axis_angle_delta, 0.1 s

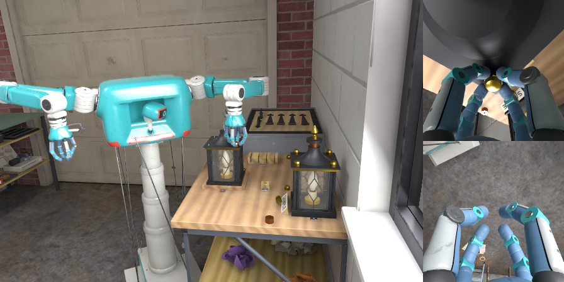R 317 -377 226, 0 0 -100, 40 -92 0, 22, tips 0 -18 123, 18 0 124, 0 18 124, -17 0 123. L 438 301 206, -1 0 -100, -75 66 1, 19, tips 0 14 123, 15 0 124, 0 -19 123, -18 0 123. Base. Camera 1685 -244 645, -90 32 -30, 35 94 -6

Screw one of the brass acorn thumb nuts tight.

right position: 0.0 0.0 0.0; gripper: 2.2; thumb: 0.0 -0.1 -0.1; index: 0.0 0.0 0.0; middle: 0.0 0.0 0.0; ring: 0.0 0.0 0.0
left position: 0.1 0.0 0.1; rotation: 0.04 -1.00 -0.09 0.1; gripper: 2.5; thumb: 0.0 0.3 -0.1; index: 0.2 0.0 -0.1; middle: 0.0 -0.4 0.0; ring: -0.4 0.0 0.0
base: 0.0 0.0 0.0
